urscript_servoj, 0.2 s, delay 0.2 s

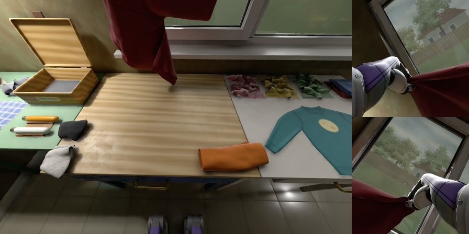R joints 134 21 -57 43 53 -48 18, 785 -184 1396, 69 13 -71, 71 3 70, 0, tips 16 39 125, 19 53 126, 4 49 126, -12 47 122. L joints 138 34 -72 59 53 -52 36, 755 243 1391, 69 -5 -72, -72 -9 -69, 0, tips 14 -38 125, 20 -51 126, 4 -48 126, -13 -47 121. Torso joints 424. Base. Head 0 53. Camera 164 0 1298, 61 0 -80, 0 -100 0
servoj([2.3317, 0.3667, -0.9907, 0.7494, 0.9301, -0.8342, 0.3147]) # right
rq_move(255) # right
set_thumb([0.016, 0.039, 0.125]) # right
set_index([0.019, 0.053, 0.126]) # right
set_middle([0.004, 0.049, 0.126]) # right
set_ring([-0.012, 0.047, 0.122]) # right
servoj([2.4002, 0.5861, -1.2483, 1.0218, 0.9166, -0.9003, 0.6318]) # left
rq_move(255) # left
set_thumb([0.014, -0.038, 0.125]) # left
set_index([0.020, -0.051, 0.126]) # left
set_middle([0.004, -0.048, 0.126]) # left
set_ring([-0.013, -0.047, 0.121]) # left
set_torso([0.424])
set_base([0.000, 0.000, 0.0000])
set_head([0.0004, 0.9189])

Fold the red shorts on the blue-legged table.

servoj([2.3302, 0.3690, -0.9914, 0.7534, 0.9266, -0.8334, 0.3178]) # right
set_thumb([0.017, 0.063, 0.116]) # right
set_index([0.019, 0.039, 0.120]) # right
set_middle([0.005, 0.041, 0.122]) # right
set_ring([-0.012, 0.048, 0.122]) # right
servoj([2.3997, 0.5908, -1.2485, 1.0301, 0.9123, -0.9009, 0.6390]) # left
set_thumb([0.017, -0.060, 0.116]) # left
set_index([0.020, -0.037, 0.120]) # left
set_middle([0.005, -0.041, 0.122]) # left
